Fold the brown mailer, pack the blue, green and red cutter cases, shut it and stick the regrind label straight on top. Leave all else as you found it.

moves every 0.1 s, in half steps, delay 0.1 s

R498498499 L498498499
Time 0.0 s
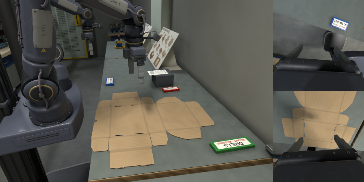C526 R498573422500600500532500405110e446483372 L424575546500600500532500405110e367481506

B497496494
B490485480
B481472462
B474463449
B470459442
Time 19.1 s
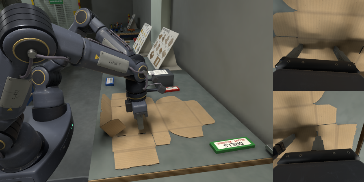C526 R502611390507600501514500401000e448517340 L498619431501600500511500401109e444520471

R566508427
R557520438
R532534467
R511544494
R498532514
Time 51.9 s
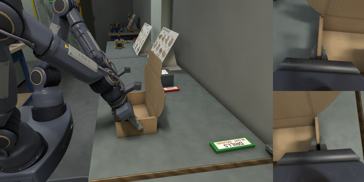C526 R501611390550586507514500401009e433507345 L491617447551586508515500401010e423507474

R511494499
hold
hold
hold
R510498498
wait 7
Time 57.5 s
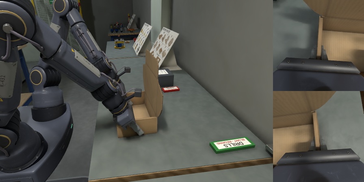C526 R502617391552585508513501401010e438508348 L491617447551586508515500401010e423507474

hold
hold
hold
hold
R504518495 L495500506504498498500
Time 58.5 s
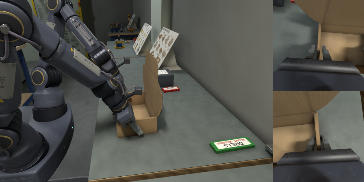C526 R501615391549587507514500401026e435508346 L489606447548588507514500401026e411504480

R489460498499500502500 L473478553506534511508
R489462498499500502500 L474498560508536509500
R489462498500498503500 L473504561506536508503
R489462498500498503500 L472506560508536509500
R487462494499498504503 L472506560508536509504
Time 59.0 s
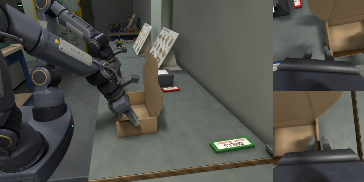C526 R498603390549587507515500401026e427505341 L482596460540591500487506401037e396503487

R486464488499498504500 L472508560508536509500
R490470481499496504508 L473506561508536509504
R492476472499494504500 L472506563509536511500
R495482466499492504506 L473506561509536508504
R496484462499492504500 L470506562509536508500
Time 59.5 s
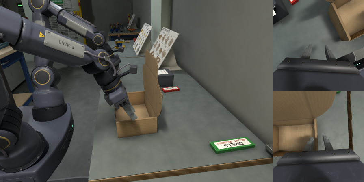C526 R496594386545589508518500402034e419504336 L474597476531595494455509411045e389503488

R494486461499492504506 L470504562509538511504
R494488461499492504500 L472504563509538511500
R497490460499490504506 L473506561508536509503
R496490459499490504500 L472506563508536509500
R494488461499492504505 L472506563508536509504
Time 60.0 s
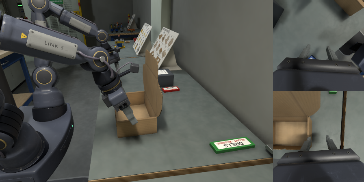C526 R495591377541591510525500403052e412503331 L468598491522597493430510429056e387503488

R494488461499492504500 L472504563509536508500
R496486459499492504506 L470504564511536509504
R494488461499492504500 L469504563509536511500
R496488462499492504506 L472504563508536509504
R494488461499492504500 L472504566508536509500
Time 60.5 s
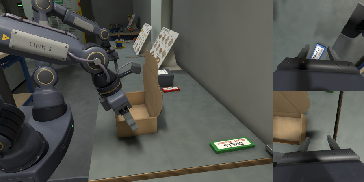C526 R494587366536592513533500406063e407503330 L460600509509599494409506459064e390503489

R494486461499492504506 L470504564509536511504
R494486461497492503500 L472504563509536511500
R496490468497494503500 L478502550508526507500
L487502524503512503500
L496500505
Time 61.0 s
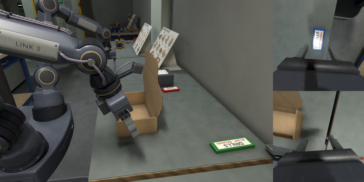C526 R494584356532594514540500408075e404503329 L453601525500600500401500489072e393504491

hold
hold
L502530491
L503560487500500500503
L502568486
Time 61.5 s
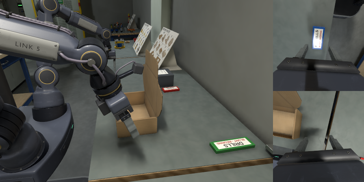C526 R494584356532594514540500408075e404503329 L453603526500600500400500490072e395505492

L501556490
L500546494501500498500
L498534499
L497518500
L497506500
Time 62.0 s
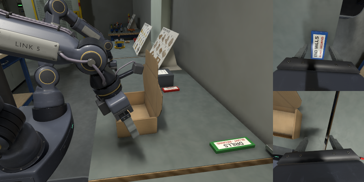C526 R494584356532594514540500408075e404503329 L454618524500600500400500491075e402507496

L498500499
L498500499500500500460
L498498499500500500460
L498498499500500500460
hold
hold
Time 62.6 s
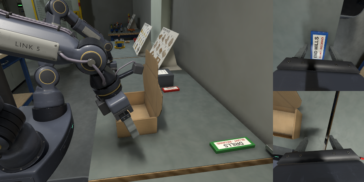C526 R494584356532594514540500408075e404503329 L454618524500600500400500490075e402508496

L498500499500500500460
L498500499500500500460
L498500499500500500490
L498500499500500500490
L498500499500500500490
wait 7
L497462500
L500426497
L506410481
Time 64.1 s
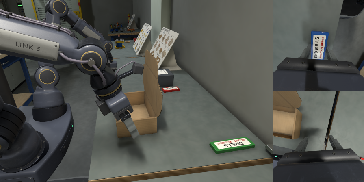C526 R494584356532594514540500408075e404503329 L454618523499600500400499490052e401507495

L514420459
L522444435500498500500
L531462416
L532474406
L533476404500498500500
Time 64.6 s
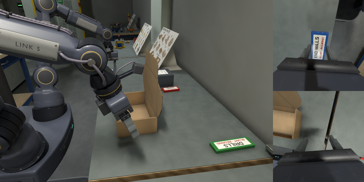C526 R494584356532594514540500408075e404503329 L459599511500600500401500489052e393504490

L532476406
L532478406498498499500
L531482403
L531486403
L531488403500498500500
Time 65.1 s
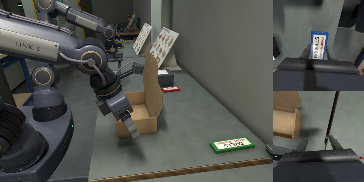C526 R494584356532594514540500408075e404503329 L467594488500600501401500488052e396504489

L529490403
L528494400
L529498403
L529500403497498500500
L528502400
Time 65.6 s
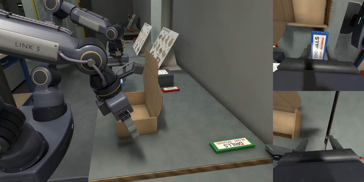C526 R494584356532594514540500408075e404503329 L477592460500600501401500487052e409505486

L527502402
L527502399
L527502402
L525502408500498500500
L514500444
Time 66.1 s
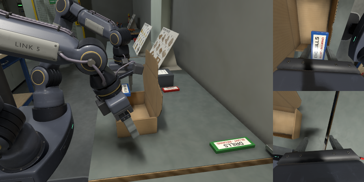C526 R494584356532594514540500408075e404503329 L485593433499600500401499486052e425508476

L504500480
hold
hold
hold
hold
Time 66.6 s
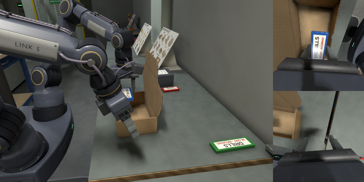C526 R494584356532594514540500408075e404503329 L487594426499600500401499485052e429509472

hold
L497496503
hold
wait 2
L515520476
L532544454
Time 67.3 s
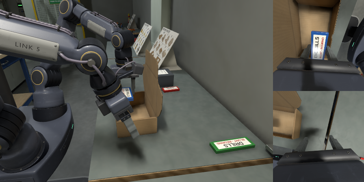C526 R494584356532594514540500408075e404503329 L487594426500600500401500485052e429509472

L531564458
L516570479
L502570494
L499566502
L499552502
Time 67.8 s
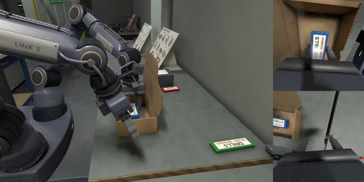C526 R494584355532594514540500408075e404503329 L493609419499600500401499485052e440516465

L499538502500502500518
L497518500
hold
hold
hold
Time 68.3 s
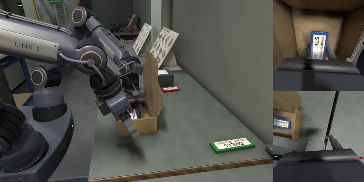C526 R494584356532594514540500408075e404503329 L493618419499600500401499486061e444519464

hold
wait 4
R496496502
hold
hold
R499498502
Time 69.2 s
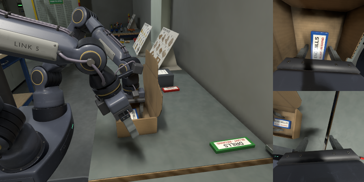C526 R494584356532594514540500408075e403503329 L493618419499600500401499486070e444519464

hold
R501498498 L499492502
R506500487501502498500 L499458502
R511502472501504498497 L497422500
R513502464500504497500 L494402500498498499500
R516502461500504497500 L490400505498496499496
R516502463501504496500 L476414524497488497500
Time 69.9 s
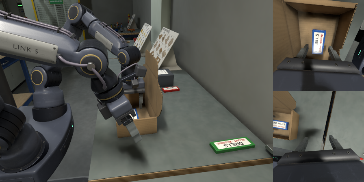C526 R496585351533594514538500408075e404503329 L493605419500600500401500485070e438515466

R517502462501506496500 L459430544495480496491
R517500465500506497500 L442454564491470495500
R517500465500506497496 L436472571488466495495
R515502465500504497500 L434482573488464495500
R516502463501504496500 L433484574490464494494
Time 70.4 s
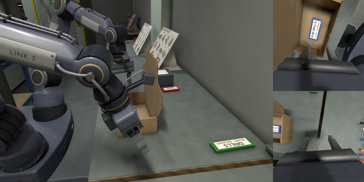C526 R501585341536593513534500406068e407503329 L482589430504600494406502466056e418505477

R516500463501506496500 L433482574490464494500
R516500463500506497497 L434482573490466496495
R516502463500506497500 L434482575490464496500
R516502463503504497500 L436484574490464494495
R516500463501504496500 L434482573490464494500
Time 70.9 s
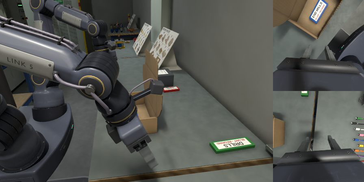C526 R505586332538592512530500405065e410504328 L466585448512598487420502440045e388502487

R515502465500506497500 L438484568491468495500
R508502478 L461490545494480498500
R502500491 L486496517
hold
hold
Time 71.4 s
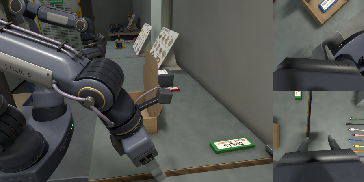C526 R509587324541591511527500404065e413505327 L452582463521596484439500421040e366506487

hold
hold
B502504499
B507514496
B513527492
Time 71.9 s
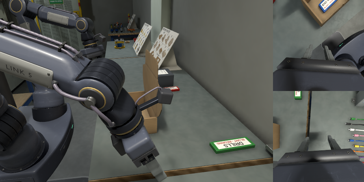C526 R509587324541591511526500404065e413505327 L453581463520597484438500421040e366506488

B519539488
B523547486
B525551485
B523547486
B519539488
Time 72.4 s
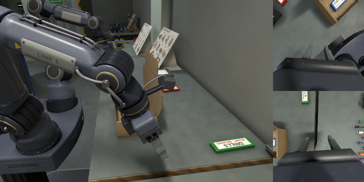C526 R514587341541591509522500403065e418505347 L463582482520597483435500424040e378506509

B513526492
B506513496
hold
hold
hold
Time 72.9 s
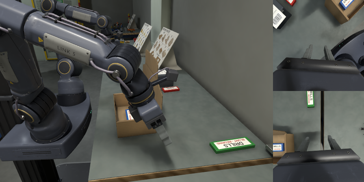C526 R517587350541591508520500402065e421505358 L470582492519597483433500426040e385506522

hold
L499500502
hold
hold
hold
R541508514
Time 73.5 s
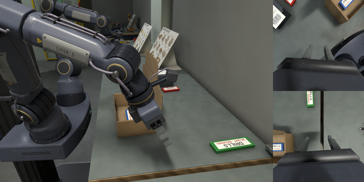C526 R517587349541591508520500402065e421505358 L470582491519597483433500426040e385506522

R581516528500502497500
R603522537
R600518534500502497500
R602520535501502496500
R602520535501502496503
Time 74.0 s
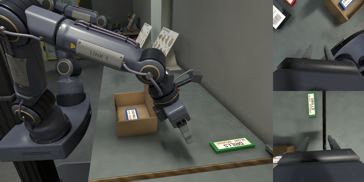C526 R536591356542590508519500402065e438511358 L470582491519597483433500426040e385506522

R600518534
R602520535501502496500
R600520534
R602518533500502494500
R600518534
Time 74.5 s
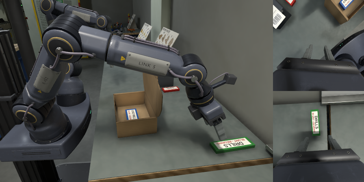C526 R563596365544589508517501402068e461523362 L470582491519597483433500426040e385506522

R594518532
R556510517
R519502506
hold
R497498500
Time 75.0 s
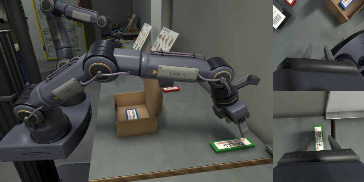C526 R582600371546589508517500401068e477539369 L470582491519597483433500426040e385506522

R500504500
R500530500
R500558500
R500566500
R500554500
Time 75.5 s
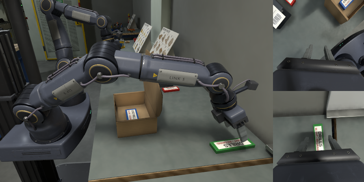C526 R582607372546589508517500401068e478541369 L470582491519597483433500426040e385506522

R497544500
R497536500
R498516499
R497506500
hold
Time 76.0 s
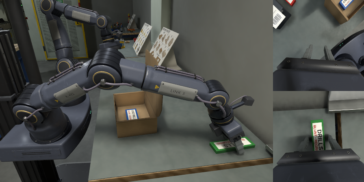C526 R582617371546588508517500401068e480544368 L470582491519597483433500426040e385506522

R497498500500502500460
R500496500500502500460
R499498502500500500460
hold
R497498500501500498460
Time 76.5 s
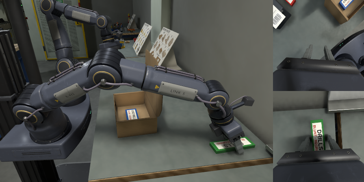C526 R582618372546589507516500401056e480544369 L470582491519597483433500426040e385506522

R498496499500500497460
R498498499498500499490
R498498499500500500490
R499498502500500500490
hold
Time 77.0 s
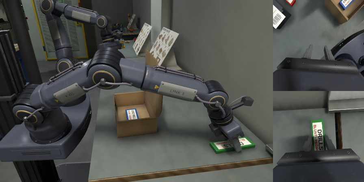C526 R582618371546588507516500401045e479544368 L470582491519597483433500426040e385506522

hold
hold
hold
R498458499
R494422498501498498500
R481404489501492498500
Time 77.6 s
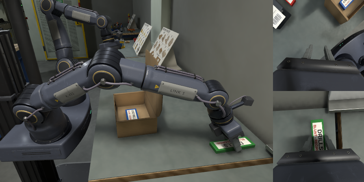C526 R582616371546589507516500401045e479543369 L470582491519597483433500426040e385506522

R463418476500484500500
R443434461500474500500
R429454454500466500500
R420466452500462500500
R418474458500462500500
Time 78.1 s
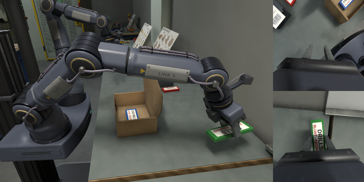C526 R571596364545588516534500406045e468532360 L470582491519597483433500426040e385506522

R414480465500462500500
R413484472502462501500
R412488476502462501500
R409490479500462500500
R407494482500462500500
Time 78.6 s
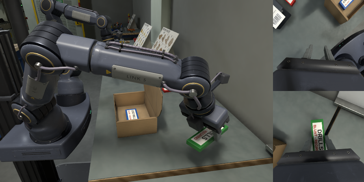C526 R549592355536588530564500423045e452524348 L470582491519597483433500426040e385506522

R407496485499462502500
R407498488499464502500
R406498492502464501500
R406498498502462501500
R411498505500462500500
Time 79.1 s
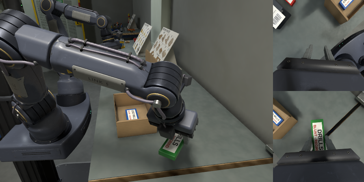C526 R525591351524588540586500449045e437518344 L470582491519597483433500426040e385506522

R411500520500462500500
R418500537500464500500
R426502560499464502500
R438502581499466502500
R454502595502474501500
